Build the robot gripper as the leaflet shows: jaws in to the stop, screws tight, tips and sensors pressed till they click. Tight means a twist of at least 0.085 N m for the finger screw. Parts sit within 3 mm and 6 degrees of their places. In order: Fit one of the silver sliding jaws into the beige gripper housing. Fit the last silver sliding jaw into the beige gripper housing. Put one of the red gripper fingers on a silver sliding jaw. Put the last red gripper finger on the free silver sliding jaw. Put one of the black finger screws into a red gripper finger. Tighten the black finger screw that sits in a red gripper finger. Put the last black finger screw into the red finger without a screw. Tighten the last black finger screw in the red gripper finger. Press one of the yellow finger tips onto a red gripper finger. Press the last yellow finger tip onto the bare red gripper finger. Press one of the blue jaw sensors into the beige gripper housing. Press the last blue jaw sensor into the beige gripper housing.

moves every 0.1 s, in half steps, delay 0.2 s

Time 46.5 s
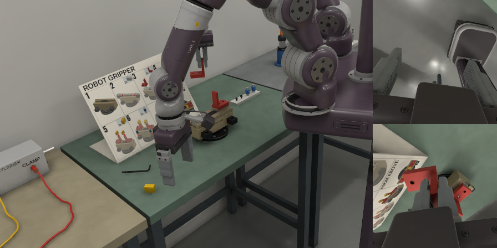C528 R503638612500600501599500510014e556542589 L482641453499600500543501590094e524529466

R493536383498450499500
R493538383497450501500
R494540390497454501500
R497544418499460502500
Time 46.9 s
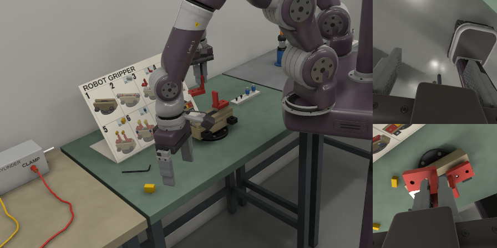C528 R501645588500600501589499546014e553543577 L482641453499600500543501590094e524529466

R499544454499468502500
R502528481497482501500
hold
R504498502500498500500
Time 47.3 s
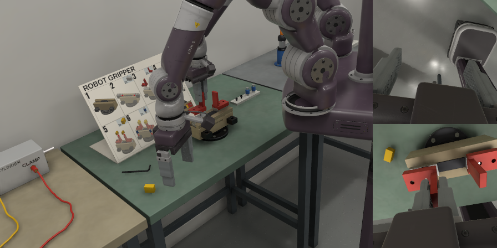C528 R500654576500600500576500565014e550547571 L482641452499600500543501590094e524529466

hold
hold
hold
R504502502
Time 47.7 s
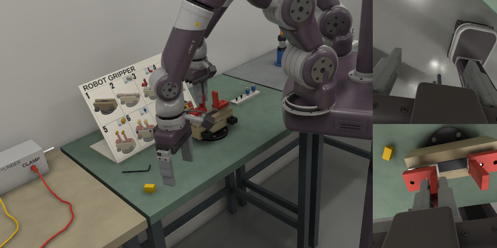C528 R500654576500600500576500565014e549547571 L482641453499600500543501590094e524529466

R503508503501502498500
R503510503
R504510502501500498500
R504508502
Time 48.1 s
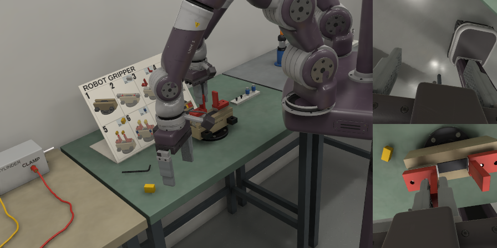C528 R500656576501600501576499565014e548549571 L482641453499600500543501590094e524529466

R502508501
R502508501
R502510501
R502510501
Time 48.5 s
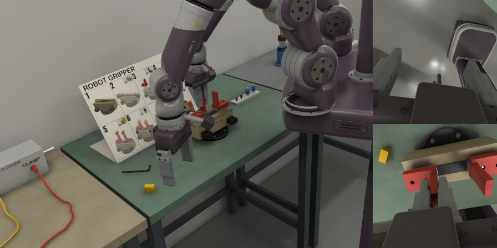C528 R500658576502600501576498565014e547550571 L482641453499600500543501590094e524529466

R502510501
hold
R504498502
hold
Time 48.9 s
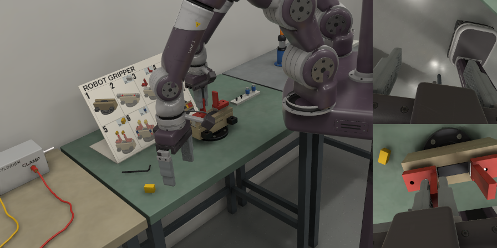C528 R500659576501600501576498565014e547551571 L482641452499600500543501590094e523529466

hold
hold
hold
hold
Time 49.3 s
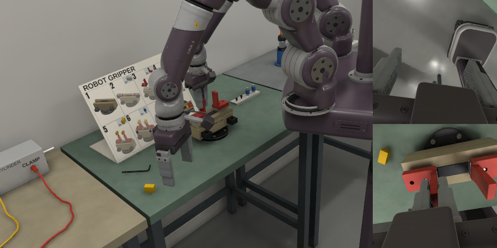C528 R500659576502600501576498565014e547551571 L482641453499600500543501590094e524529466

R503498499500500500516
hold
hold
R504498502
R504490502
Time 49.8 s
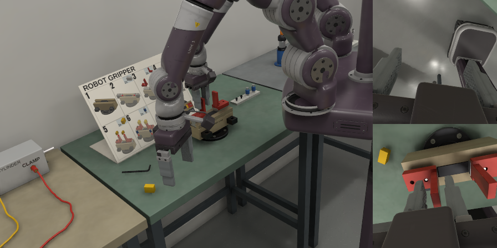C528 R500659576502600501576498565030e547551571 L482641453499600500543501590094e524529466

R504470502
R504452502
R502446501
R510444513500500500489
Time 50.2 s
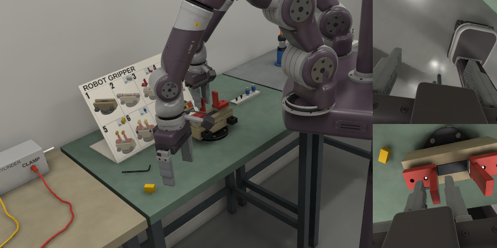C528 R500655576502600501576498565030e549547571 L482641453499600500543501590094e524529466

R524434539
R539444565
R551480584
R554516591500500500500
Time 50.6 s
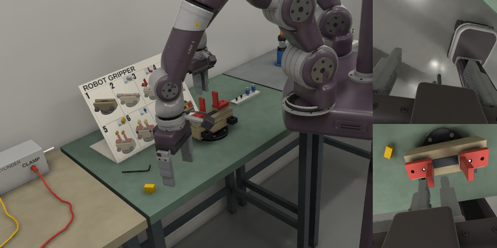C528 R503642581501600501576499565019e557539574 L482641452500600500543500590094e524529466

R554540591
R551550588
R550552585
R552552586
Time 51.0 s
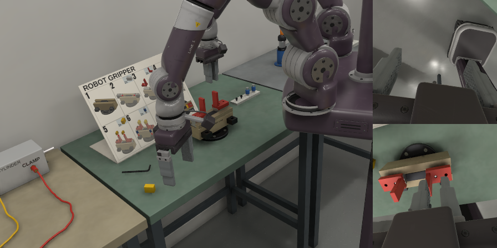C528 R514646600501600500576499565019e560540585 L482641453499600500543501590094e524529466

R552554586502500501500
R553554589
R552554586
R552556586
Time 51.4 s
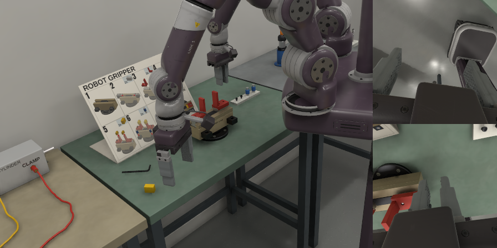C528 R524658618501600500576500565019e561546597 L482641453499600500543501590094e524529466

R551556584502500501500
R545554572
R531554549
R517542527
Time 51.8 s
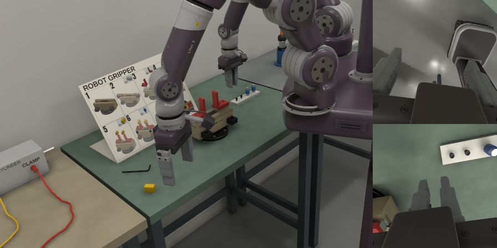C528 R534670635500600499576500565019e564556610 L482641453499600500543501590094e524529466

R507522510
hold
hold
hold
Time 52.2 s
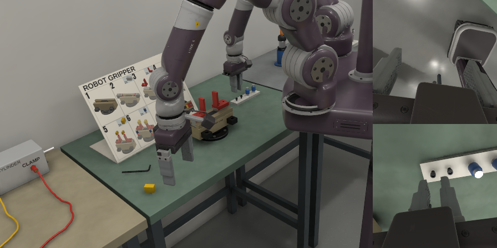C528 R537677640500600500576500565019e563561613 L482641453499600500543501590094e524529466

R498518499
R496536498
R496540498
R500530500
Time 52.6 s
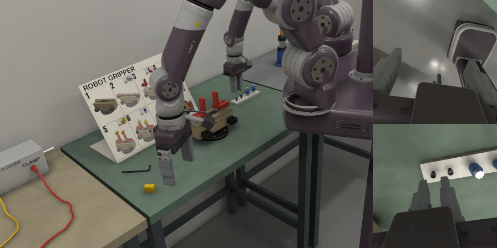C528 R537680640500600500576500565019e562564614 L482641453499600500543501590094e524529466

R503516499
R503504499
hold
R503498499499500502481
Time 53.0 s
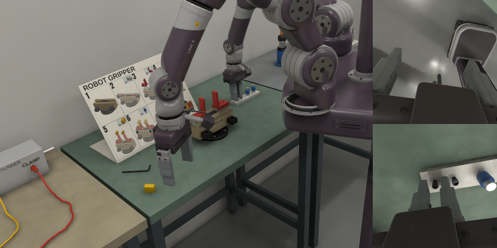C528 R536685640500600500576500565019e561567614 L482641453499600500543501590094e524529466

hold
hold
hold
R500496500
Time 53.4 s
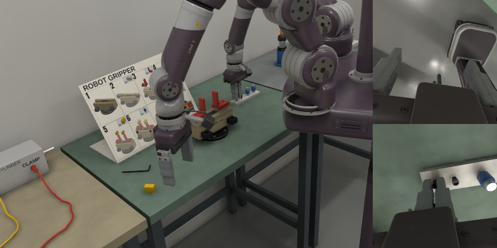C528 R536685640499600500576501565008e561567615 L482641453499600500543501590094e524529466

R500484500
R502468501
R503446499
R503436499
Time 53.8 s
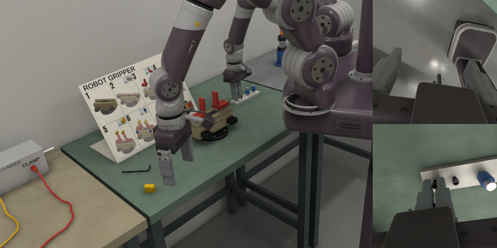C528 R536683640499600500576501565008e562565614 L482641453499600500543501590094e524529466

R503454499
hold
R503498499
hold
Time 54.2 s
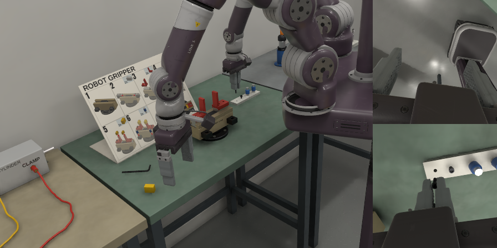C528 R536673640499600500576501565008e564558612 L482641453499600500543501590094e524529466

R499496493
R481476463
R460454432
R448444414
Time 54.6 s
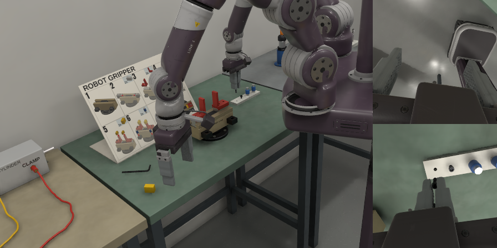C528 R536673639499600500576501565008e563556610 L482641453499600500543501590094e524529466

R446444409
R448444409
R451446413
R451444413
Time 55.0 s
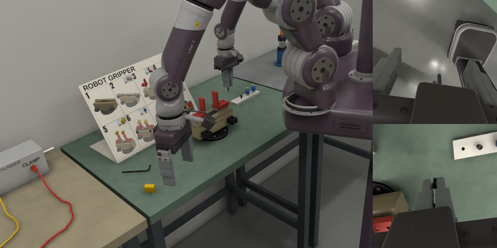C528 R525661621500600501576500565008e560547596 L482641453499600500543501590094e524529466

R448444414
R449444412
R448446414
R449446412
